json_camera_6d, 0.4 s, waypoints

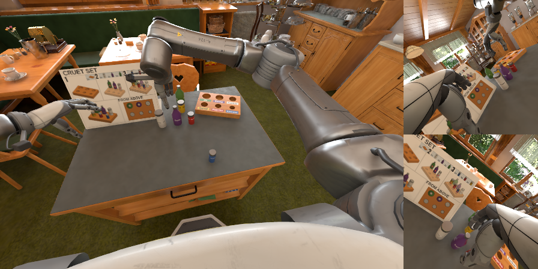R -156 -151 586, 0 62 78, -18 -77 61, 65, tips 12 11 134, 25 91 135, 6 93 135, -11 93 131. L -437 -47 519, 17 25 95, -38 91 -17, 104, tips 9 10 133, 25 -113 134, 6 -113 135, -11 -113 131. Base. Camera 1384, 0 -62 -79
{"right": {"position": [-0.156, -0.151, 0.586], "rotation": [-0.984, 0.141, -0.111, -0.180, -0.768, 0.614], "gripper": 0.065, "thumb": [0.012, 0.011, 0.134], "index": [0.025, 0.091, 0.135], "middle": [0.006, 0.093, 0.135], "ring": [-0.011, 0.093, 0.131]}, "left": {"position": [-0.437, -0.047, 0.519], "rotation": [0.910, 0.327, -0.254, -0.376, 0.910, -0.175], "gripper": 0.104, "thumb": [0.009, 0.010, 0.133], "index": [0.025, -0.113, 0.134], "middle": [0.006, -0.113, 0.135], "ring": [-0.011, -0.113, 0.131]}, "base": [0.000, 0.000, 0.000]}

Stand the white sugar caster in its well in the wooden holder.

{"right": {"position": [-0.210, -0.151, 0.634], "rotation": [-0.984, 0.139, -0.116, -0.181, -0.773, 0.608], "gripper": 0.065, "thumb": [0.012, 0.011, 0.134], "index": [0.025, 0.092, 0.135], "middle": [0.006, 0.091, 0.135], "ring": [-0.011, 0.093, 0.131]}, "left": {"position": [-0.437, -0.047, 0.518], "rotation": [0.910, 0.328, -0.254, -0.377, 0.910, -0.174], "gripper": 0.104, "thumb": [0.009, 0.011, 0.133], "index": [0.025, -0.114, 0.134], "middle": [0.006, -0.113, 0.135], "ring": [-0.011, -0.114, 0.131]}, "base": [0.000, 0.000, 0.000]}
